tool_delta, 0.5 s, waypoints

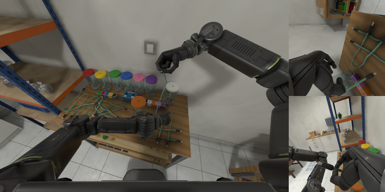R 66 212 300, -41 58 -70, -87 0 50, 0, tips 15 30 91, 16 44 92, 5 38 52, -9 36 47, -19 35 42. L 93 495 273, -3 67 74, -99 -15 9, 15, tips 14 -20 90, 14 -59 91, 6 -36 62, -8 -34 55, -18 -33 50. Base. Head 0 49. Camera 672, 0 75 66, 100 0 0

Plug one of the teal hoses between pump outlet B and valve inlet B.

R500499499500500500501t502516491i504485489m500499500r500500500l500500500 L500500500500500500499t500500499i499500500m500500500r500500500l500500501 B500499500 E501500
